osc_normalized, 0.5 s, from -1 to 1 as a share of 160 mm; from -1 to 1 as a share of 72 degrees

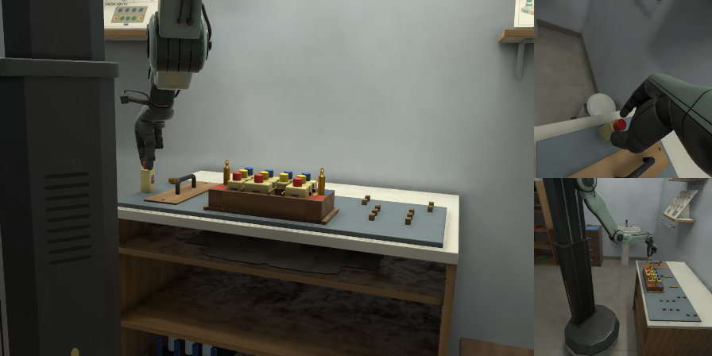R 275 646 95, 0 0 -100, 15 99 0, 18, tips 20 30 149, 20 82 150, 8 52 90, -13 48 79. Base. Camera -251 -663 327, 56 80 -19, 82 -57 3

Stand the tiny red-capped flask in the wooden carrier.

[0.004, -0.003, -0.001, 0.000, 0.000, 0.000, 0.82, 0.001, 0.031, 0.000, 0.001, -0.038, 0.000, 0.000, 0.000, 0.000, 0.000, 0.000, 0.000, 0.000, 0.000, 0.000]
